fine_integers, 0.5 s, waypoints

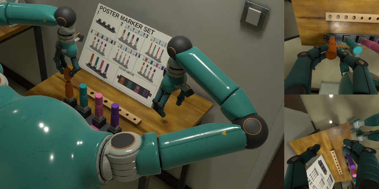R 397 -232 233, 1 0 -100, -91 42 -1, 59, tips 0 -39 145, 12 38 147, -12 37 146. L 411 190 186, -1 3 -100, -18 -98 -3, 18, tips 0 19 144, 12 -16 146, -12 -17 146. Base. Camera -436 -502 1069, 67 30 -67, 47 -88 7
39669,-23215,23270,-16922,26404,-95,5944,0,-3887,14533,1152,3791,14678,-1151,3743,14629,41079,19005,18601,-30973,2801,208,1829,0,1921,14447,1152,-1567,14609,-1152,-1669,14621,0,0,0

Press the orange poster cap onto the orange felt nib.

39662,-23206,23276,-16921,26404,-96,5984,0,-3912,14534,1151,3846,14677,-1152,3778,14631,41094,18996,17337,-30979,2800,185,309,0,269,13810,1151,-339,14173,-1151,-260,14108,-16,-14,0
